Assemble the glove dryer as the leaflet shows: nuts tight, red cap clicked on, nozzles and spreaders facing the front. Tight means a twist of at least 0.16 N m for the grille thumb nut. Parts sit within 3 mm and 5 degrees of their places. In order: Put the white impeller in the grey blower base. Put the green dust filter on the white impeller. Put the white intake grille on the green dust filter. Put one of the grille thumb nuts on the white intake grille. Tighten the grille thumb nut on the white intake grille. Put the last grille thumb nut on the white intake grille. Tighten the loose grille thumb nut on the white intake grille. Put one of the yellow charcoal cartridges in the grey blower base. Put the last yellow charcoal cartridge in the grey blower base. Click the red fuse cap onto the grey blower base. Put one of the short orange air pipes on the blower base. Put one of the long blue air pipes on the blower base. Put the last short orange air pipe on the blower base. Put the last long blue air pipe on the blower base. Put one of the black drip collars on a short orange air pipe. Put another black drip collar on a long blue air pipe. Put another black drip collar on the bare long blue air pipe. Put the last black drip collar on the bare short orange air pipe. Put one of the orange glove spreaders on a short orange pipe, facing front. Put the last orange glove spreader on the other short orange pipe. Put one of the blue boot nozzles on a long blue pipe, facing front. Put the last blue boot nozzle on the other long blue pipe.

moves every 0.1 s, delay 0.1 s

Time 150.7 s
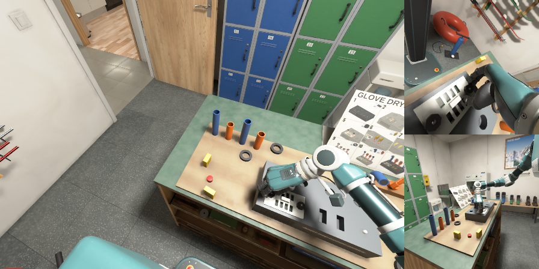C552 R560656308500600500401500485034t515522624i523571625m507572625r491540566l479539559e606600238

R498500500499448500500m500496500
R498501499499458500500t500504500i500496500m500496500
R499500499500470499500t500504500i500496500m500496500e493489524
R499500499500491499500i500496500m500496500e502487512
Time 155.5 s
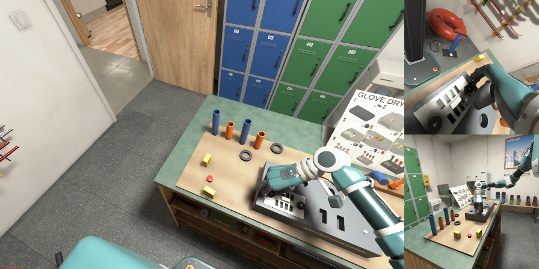C552 R560656308500600500401500489034t515523624i524571626m506572626r491540566l478539559e604603236

R497500500500444500500t500504501e487487548
R497500500499452500500t500505500i500493500m500494500e494477542
R498500500499462500500t500507500i500493500m500494500e498473534
R500500500499479499500i500493500m500494500e500479521
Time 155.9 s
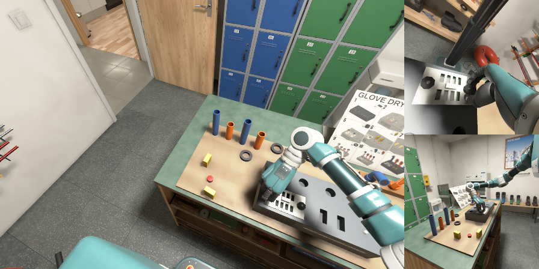C552 R560656308499600500436500423024t515526625i524566626m506566626r491540566l478539559e600598254

R500500499500502499500t500505499i499498499m500494499
R500500499500523499500i499494498m500498499
R500500499500539500500t501509498i499492498m500496498r500500499l501500499
R500500499500549500500t503514496i499490498m500494497r500500497l501500497
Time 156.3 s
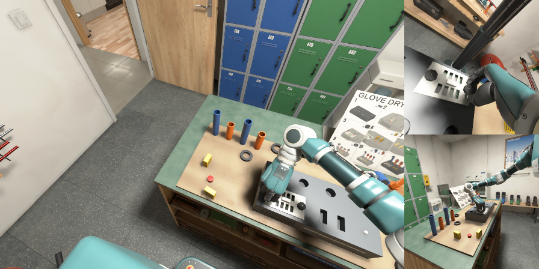C552 R560656308500600500445500416018t514530625i524564626m506562626r491540566l478539559e602594256

R500500499500557500500t504517495i498490497m499492497
R500500499500561500500t505516495r500500497l501500497
R500500498501562500500r499500497l500500498
R499499498501561499500m500493497l500500498
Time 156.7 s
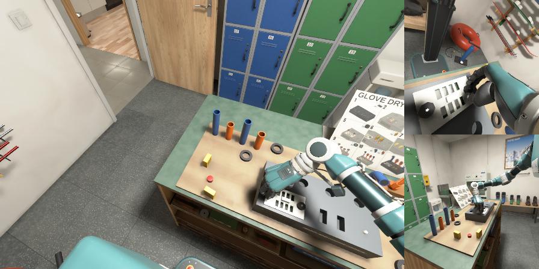C552 R560657308500600499404500471016t513531624i524563626m506561625r491540563l479539557e608596239

R499499498500558499500r500500497l500500498
R498500498500556500500e500509455
R497500498501555501500t506515496r500501497l500501498e483530454
R496499498501556500500e465548456
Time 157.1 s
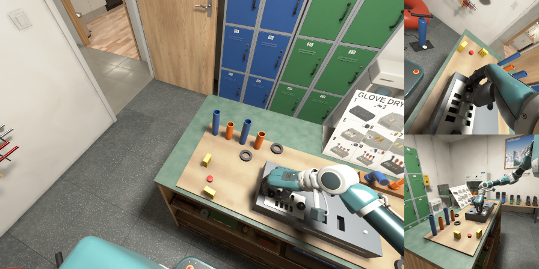C552 R560657308500600499418501558016t513531624i524563626m506561625r490540559l479539554e611597221

R497500498501557500500e456550465
R497500498501559499500r500501499l500501498
R497500498501560499500
R497500499501561500500
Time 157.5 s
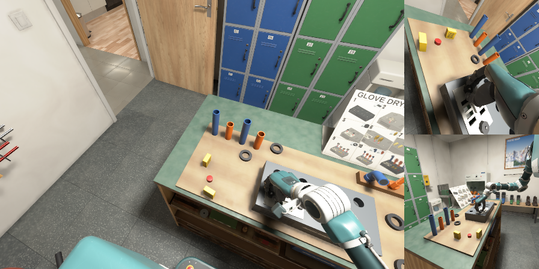C552 R560657308500600500482500598016t513531624i524563626m506561625r490541557l478540552e596615208

R497500499501559500500t507516495r499501499l500501499
R497500499500555500500t505513497i499492498m500495498l500501500
R497500499500544499500t502505499i500497499m500498499r500501500l500500501
R497500499500533499500t500499500i500501500m500501500r501499501l500499500
